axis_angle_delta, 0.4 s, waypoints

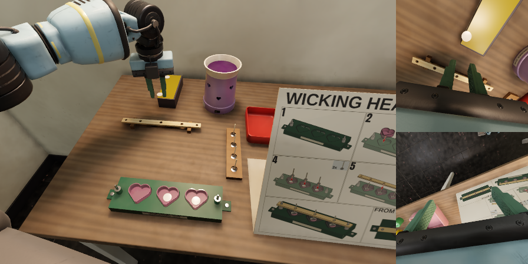R 302 -407 310, 0 0 -100, 0 100 0, 110. L 653 275 84, 0 0 -100, 38 -92 0, 25. Base. Head 16 48. Camera 212 22 450, 64 18 -74, 27 -96 0

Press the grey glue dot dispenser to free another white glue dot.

right position: 0.0 0.0 0.0; rotation: 0.91 0.41 0.03 0.1
left position: 4.6 2.2 -0.9; rotation: 0.12 -0.43 0.89 1.1
base: 0.0 0.0 0.0
